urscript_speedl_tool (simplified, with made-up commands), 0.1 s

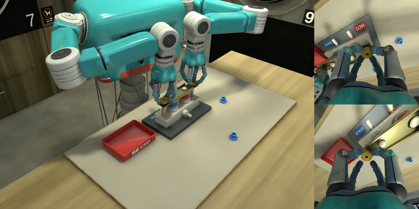R 19 556 818, 0 100 0, 80 0 -59, 32, tips 0 -23 123, 23 0 123, 0 22 123, -22 0 123. L 126 564 935, 0 100 0, 39 0 92, 23, tips 0 19 123, 17 0 123, 0 -17 123, -19 0 123. Base. Camera 1477, 0 58 81, 100 1 0

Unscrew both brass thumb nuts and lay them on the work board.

right: speedl(in_tool([0.008, -0.003, -0.003, 0.00, 0.01, 2.17]), a=5)
right: rq_move(186)
right: set_thumb([0.000, 0.000, 0.000])
right: set_index([0.000, 0.000, 0.000])
right: set_middle([0.000, 0.000, 0.000])
right: set_ring([0.000, 0.000, 0.000])
left: speedl(in_tool([-0.001, -0.005, 0.000, -0.01, 0.00, -2.16]), a=5)
left: rq_move(239)
left: set_thumb([0.000, 0.000, 0.000])
left: set_index([0.000, 0.000, 0.000])
left: set_middle([0.000, 0.000, 0.000])
left: set_ring([0.000, 0.000, 0.000])
set_base([0.000, 0.000, 0.00])
